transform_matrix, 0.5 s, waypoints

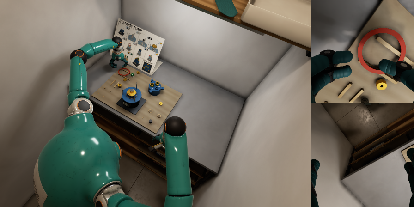R 325 -180 358, 0 0 -100, 0 100 0, 126, tips 0 -75 146, 12 74 147, -12 74 147. L 456 640 65, 0 -1 -100, 89 -46 1, 36, tips 0 31 131, 12 -21 131, -12 -22 130. Base. Camera 72 -377 1145, 36 45 -82, 87 -49 11
right matrix: -1.000 0.000 0.000 0.325 0.000 1.000 0.001 -0.180 0.000 0.001 -1.000 0.358; gripper: 0.126; thumb: 0.000 -0.075 0.146; index: 0.012 0.074 0.147; middle: -0.012 0.074 0.147
left matrix: 0.461 0.887 0.004 0.456 0.887 -0.461 -0.009 0.640 -0.006 0.008 -1.000 0.065; gripper: 0.036; thumb: 0.000 0.031 0.131; index: 0.012 -0.021 0.131; middle: -0.012 -0.022 0.130
base: 0.000 0.000 0.000

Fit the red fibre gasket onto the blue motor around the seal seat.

right matrix: -1.000 0.000 0.000 0.325 0.000 1.000 0.000 -0.180 0.000 0.000 -1.000 0.358
left matrix: 0.556 0.831 0.003 0.452 0.831 -0.556 -0.010 0.642 -0.006 0.008 -1.000 0.063; gripper: 0.024; thumb: 0.000 0.022 0.129; index: 0.012 -0.018 0.131; middle: -0.012 -0.018 0.129
